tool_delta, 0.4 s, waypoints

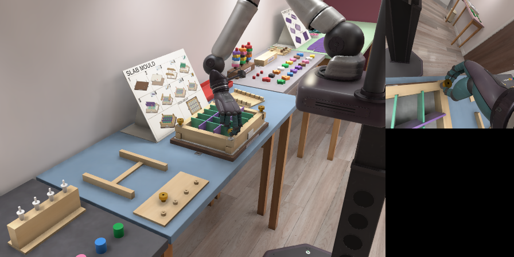R 137 568 1162, 0 100 0, 42 0 -91, 18, tips 15 30 124, 24 64 125, 6 63 125, -10 43 56, -22 42 51. Base. Camera 1524, 0 44 90, 100 -1 0

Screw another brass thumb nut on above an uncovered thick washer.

R500500508500500500485t502514496i498491497m500494498r500500500l500500500 B500500500
